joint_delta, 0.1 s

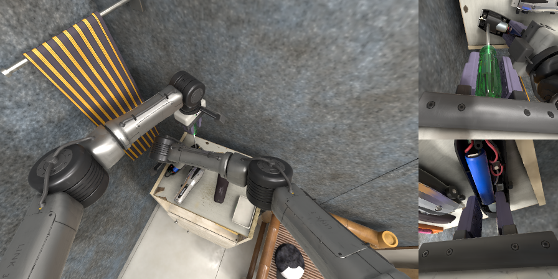R joints 57 -4 -85 54 39 -87 119, 571 26 43, 21 -31 -93, 83 56 0, 23. L joints 74 3 -82 58 73 -87 98, 615 -22 194, -1 -1 -100, -70 72 0, 28. Torso joints 534. Base. Head -10 60. Camera 226 -12 767, 49 -9 -87, -17 -98 0

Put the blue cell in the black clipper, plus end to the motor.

R505509503518504488502500 L497501498501498502501472 B500500500
